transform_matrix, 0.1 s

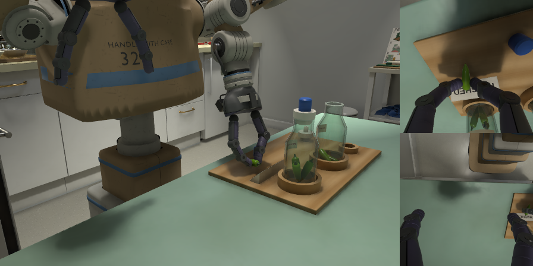R 327 -272 245, 0 0 -100, 0 100 0, 126, tips 0 -74 146, 0 74 147. L 408 -6 39, 31 -9 -95, 21 98 -2, 10, tips 0 13 146, 0 -13 146. Base. Camera 768 -539 302, -66 69 -31, 73 69 -2
right matrix: -1.000 0.001 -0.003 0.327 0.001 1.000 0.001 -0.272 0.003 0.001 -1.000 0.245; gripper: 0.126; thumb: 0.000 -0.074 0.146; index: 0.000 0.074 0.147
left matrix: -0.927 0.207 0.312 0.408 0.189 0.978 -0.086 -0.006 -0.323 -0.020 -0.946 0.039; gripper: 0.010; thumb: 0.000 0.013 0.146; index: 0.000 -0.013 0.146
base: 0.000 0.000 0.000

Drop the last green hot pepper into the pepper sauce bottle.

right matrix: -1.000 0.001 -0.001 0.327 0.001 1.000 -0.001 -0.271 0.001 -0.001 -1.000 0.245
left matrix: -0.866 0.264 0.425 0.413 0.210 0.963 -0.170 0.005 -0.454 -0.057 -0.889 0.067; gripper: 0.000; thumb: 0.000 0.009 0.145; index: 0.000 -0.007 0.145
